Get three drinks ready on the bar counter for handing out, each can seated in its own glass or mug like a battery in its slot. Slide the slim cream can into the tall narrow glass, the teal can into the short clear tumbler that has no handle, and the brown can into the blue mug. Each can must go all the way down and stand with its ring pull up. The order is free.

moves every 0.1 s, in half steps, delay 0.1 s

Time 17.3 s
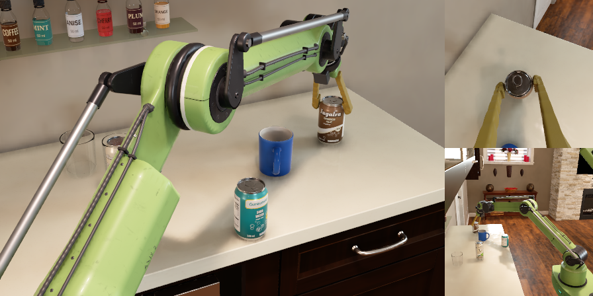C529 R568666600522587543590499456064e492586443

hold
R501484497
R501466497
R500436496
R496412493501498502500
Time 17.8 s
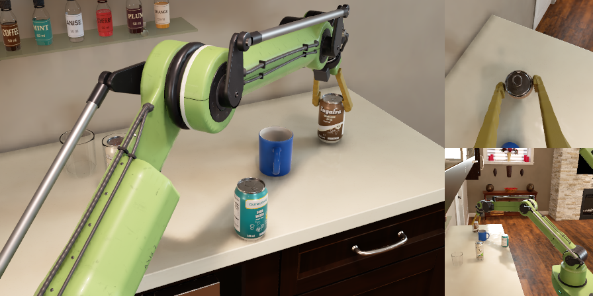C529 R568661600522588543590499456064e492584442

R483400482
R470404467502498499500
R452426451502496499500
R441448441
R432468433500496500500
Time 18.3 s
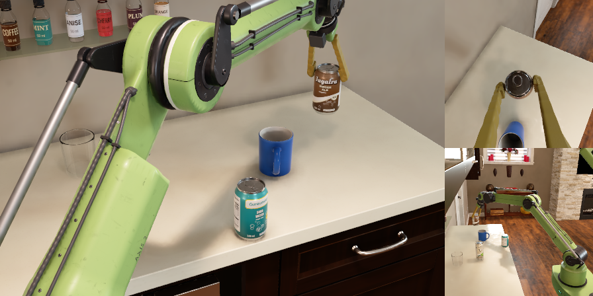C529 R560640592521587544591500458064e484567430

R424482426498496501500
R421492425498496501500
R424496426498496501500
R431496431499494503500
R441496439
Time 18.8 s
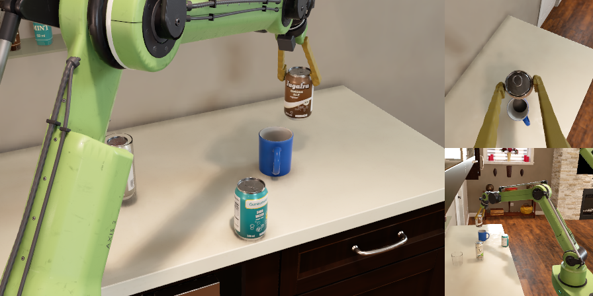C529 R540637573520587545592500461064e472548411

R457498456
R471496473498498501500
R488496486
hold
hold
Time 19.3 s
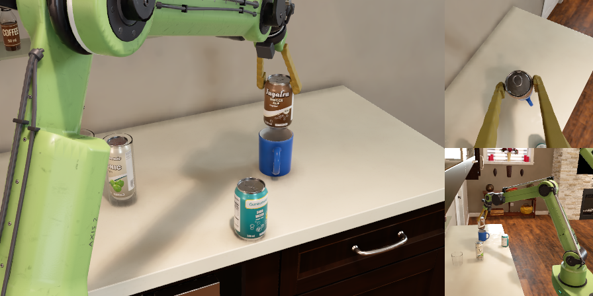C529 R531637565518587545593500463064e468544405

hold
R495502487504500495500
R491508480507500492500
R492514482506500494500
R498522492
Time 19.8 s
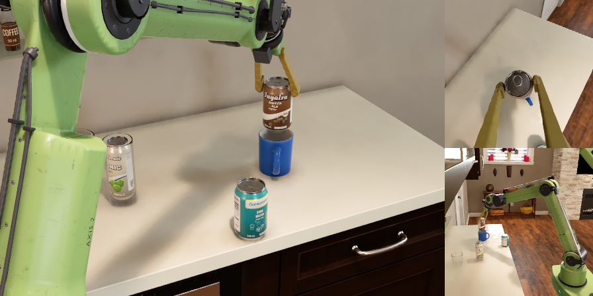C529 R529639563521585548593498463064e466542402

R502532499
R499538498
R501552497501500502500
R500564496
R500566496
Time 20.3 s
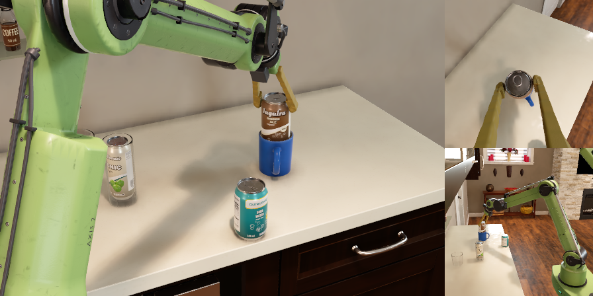C529 R529651563520585549593499463064e468545406

R501558497
R501542497499500503500
R500524496
R500510496
R501500497
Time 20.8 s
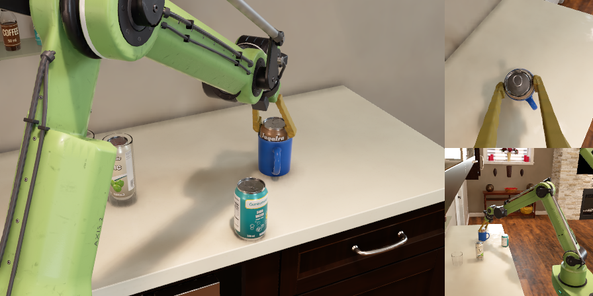C529 R529663563520585549593500463064e470547410

hold
hold
R501496497
hold
hold
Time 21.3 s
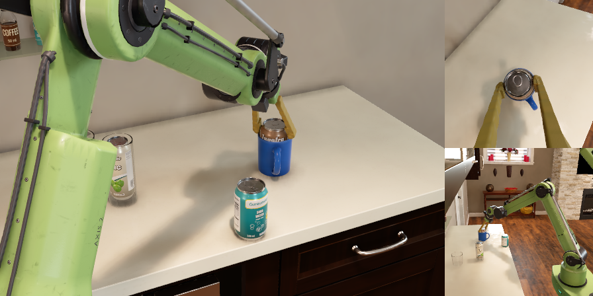C529 R529663563520585548593500463064e470547411

hold
hold
hold
hold
hold
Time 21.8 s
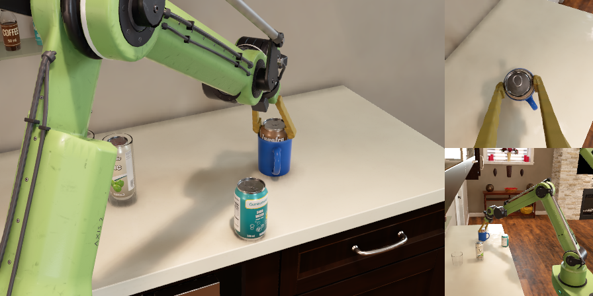C529 R529663563520585548593500463064e470547411

R501498497500500500515
hold
hold
hold
hold
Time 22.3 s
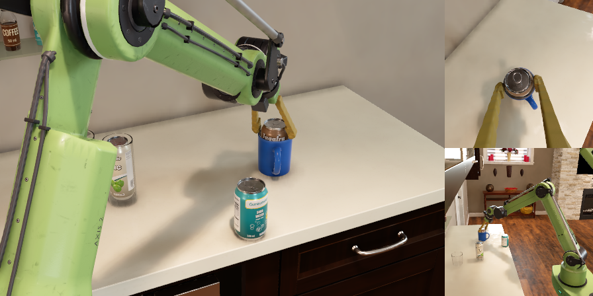C529 R529663563520585548593500463075e470547411

hold
hold
hold
R501484497500500500511
R501468493
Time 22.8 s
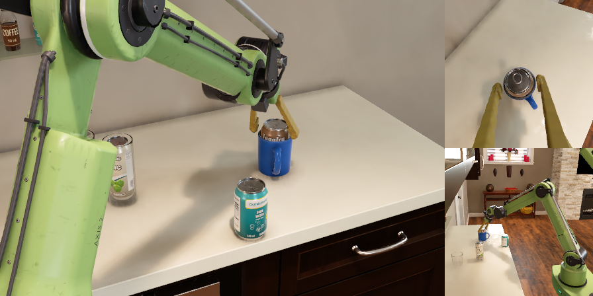C529 R529663563520585548593500463079e469547410

R497450474
R491440452498500501500
R483448425497502502500
R478470404497502502500
R477488394497502502500
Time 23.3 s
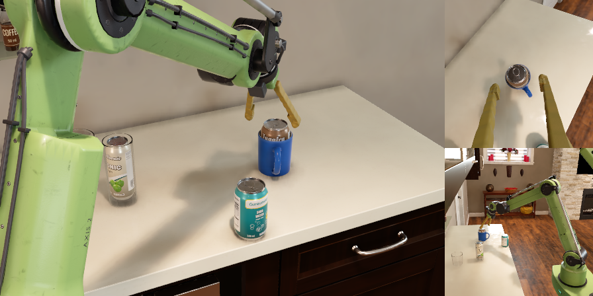C529 R526651551519586547593500462090e464539395

R476496392495502503500
R476500392495504503500
R476500392495504503500
R474500393495502503500
R476502396493502504500
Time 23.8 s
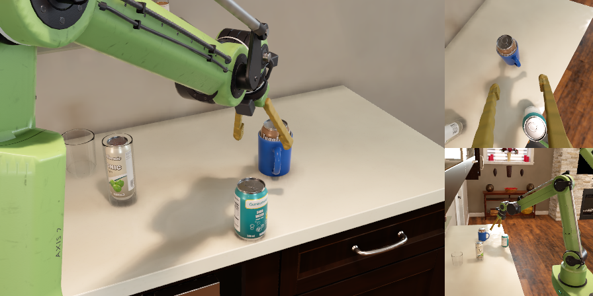C529 R519650523519588544592500460090e455531374

R479502406
R483498420494502501500
R489500444
R492500465
R497500483
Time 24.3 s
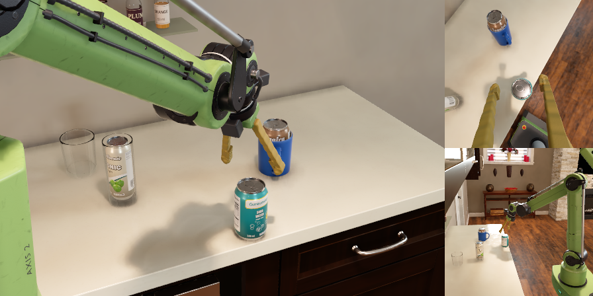C529 R514651503518590540591500459090e449529360

R501498493
hold
hold
R501516497
R501536497499500503495
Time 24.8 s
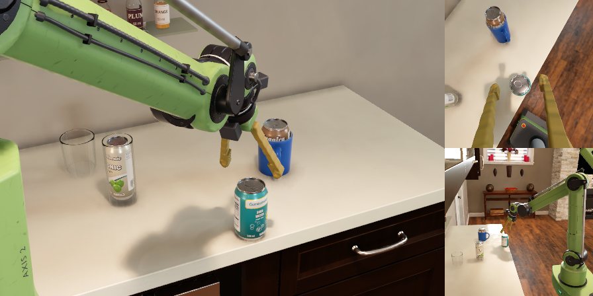C529 R514651502518590540591500459090e449529361

R501554497
R501562497
R499552498
R499534498
R501514497
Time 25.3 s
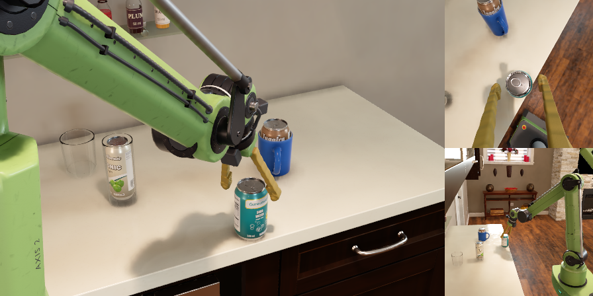C529 R513665502517590540591501459085e453530369

hold
hold
R501498497
R501500497500502500468
hold
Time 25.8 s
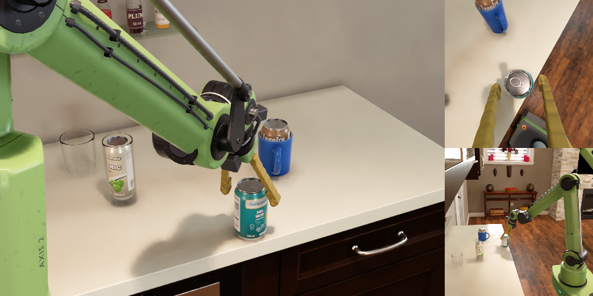C529 R513667502518590539591501458085e454530370

hold
hold
hold
hold
hold
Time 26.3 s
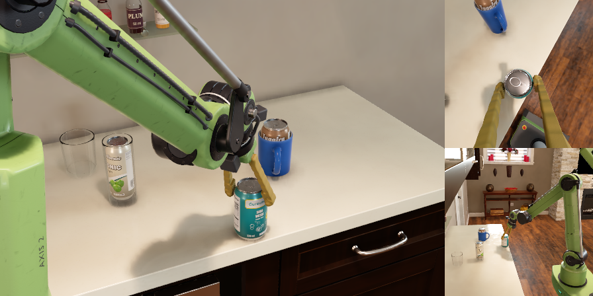C529 R513667502518590539591501458065e454530370

hold
hold
hold
R503482498
R502460499500498500500
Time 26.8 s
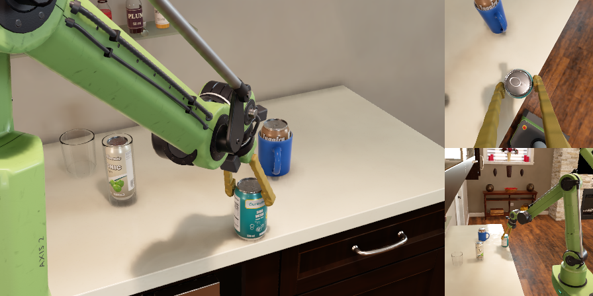C529 R513666502518590539591501458064e453530369

R501430497
R501404497500498500500
R501388497
R498386501502498499500
R486388508502496499500
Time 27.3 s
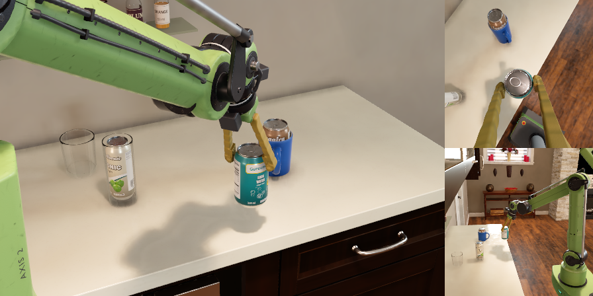C529 R513641502517591539591500459064e447529356

R470394519502492499500
R446414535502490499500
R427438546503488501500
R413464554503486501500
R408482557503484501500
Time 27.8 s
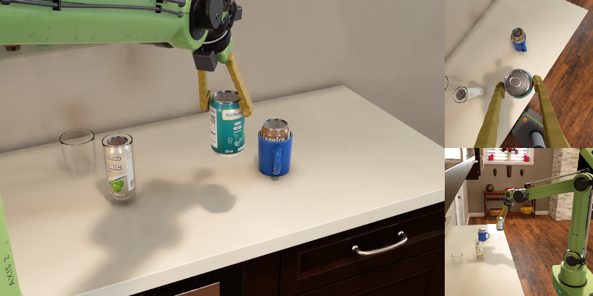C529 R497622512514591540595500468064e445528352

R404494559501484502500
R402496558501484502500
R402498558501482502500
R403498560501482502500
R403498560501482502500
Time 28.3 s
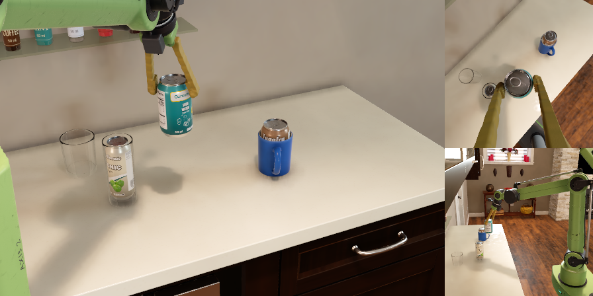C529 R471621528508591542598500482064e446529361

R403498560501484502500
R403498560503484501500
R403498560503484501500
R402498558501482502500
R403498560501482502500
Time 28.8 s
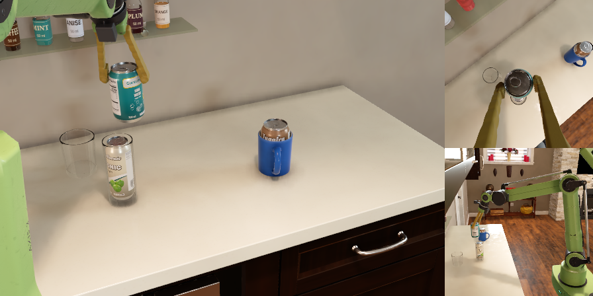C529 R444621545502591542600499497064e444531374

R403500560501484502500
R403506560501484502500
R408520557501484502500
R417540552501486502500
R442558535503490501500
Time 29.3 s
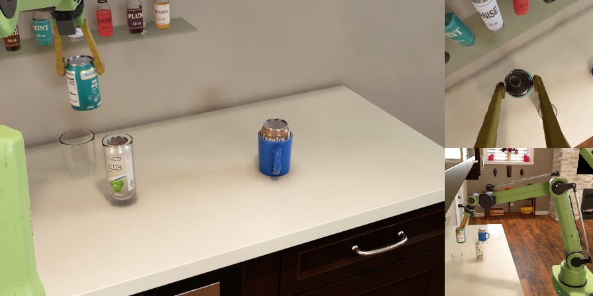C529 R419626560496591542599500511064e439535391

R469568518503494501500
R490556503501496502500
R499534498
R502512496
hold
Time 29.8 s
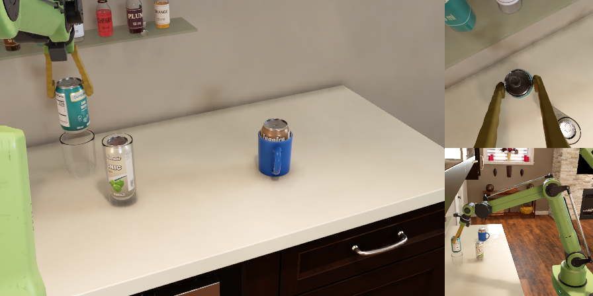C529 R415639563494590543599500514064e438538397

hold
R501508497
R501520497
R501526497
R501526497
R501534497
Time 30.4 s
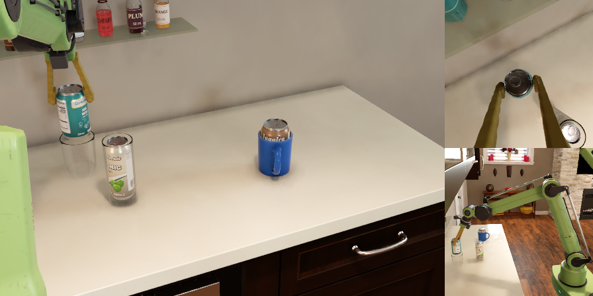C529 R415644563494590543599500514064e438539399

R501544497
R502556496
R502562496
R502552499
R501536497
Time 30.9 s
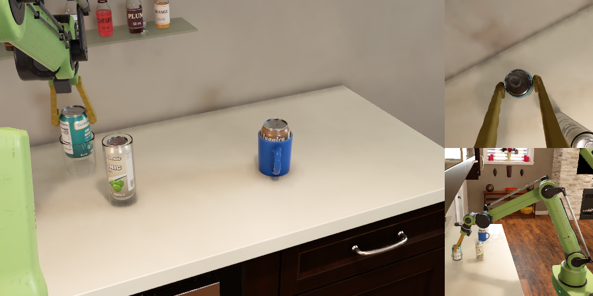C529 R415659563494590543599500514064e437541405

R501524497499500498500
R502518499
hold
R503514501
hold
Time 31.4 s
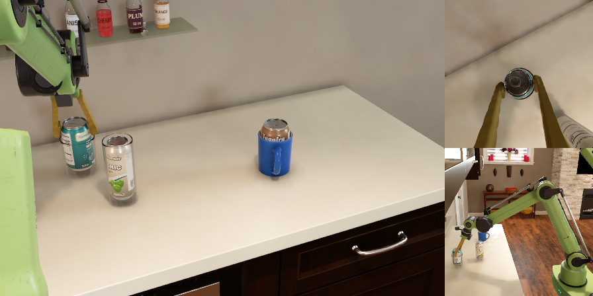C529 R415663563494590543599500514064e437542406

hold
R501506502
R502502503497500499514
R501500502
R501500502500500500500
hold
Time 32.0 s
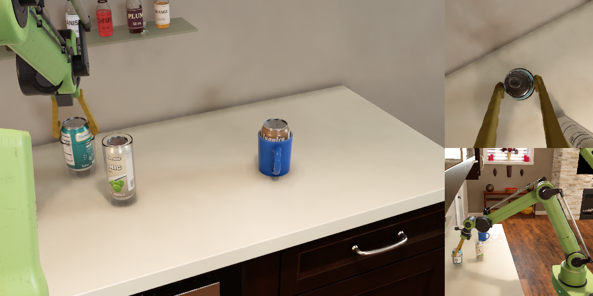C529 R415664563494591542599500514075e437543407

hold
hold
R501482497
R502466496500500500517
R502442492
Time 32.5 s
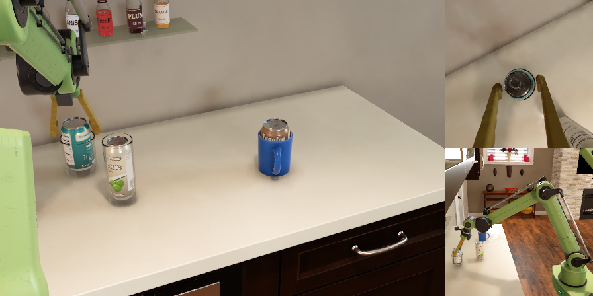C529 R415661563494590542599500514078e437542405

R505426484
R506426469
R507440459
R505460465
R502476476
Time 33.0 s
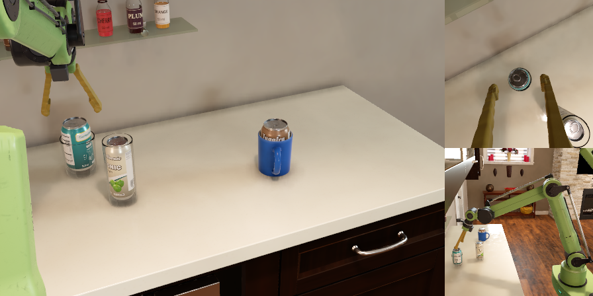C529 R416645557494590542599500514095e438536393

R502488487
hold
hold
hold
hold
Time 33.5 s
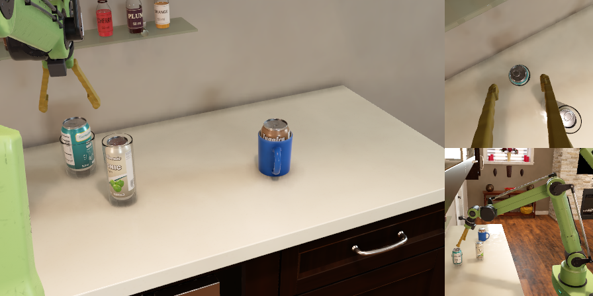C529 R416643555494590542599500514095e439536391

hold
hold
hold
hold
hold
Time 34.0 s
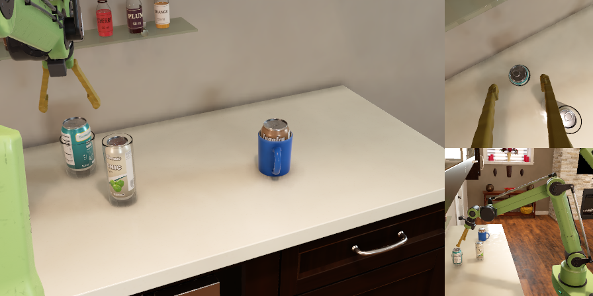C529 R416643555494590542599500514095e439536391

hold
hold
hold
hold
hold
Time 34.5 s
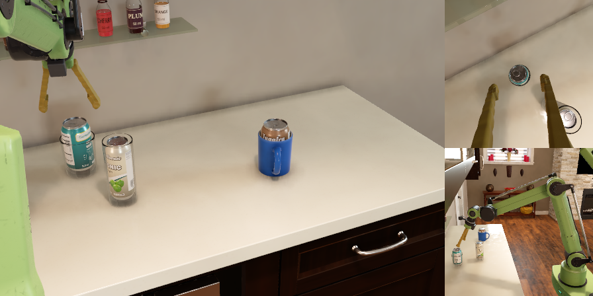C529 R416643555494590542599500514095e439536391

done
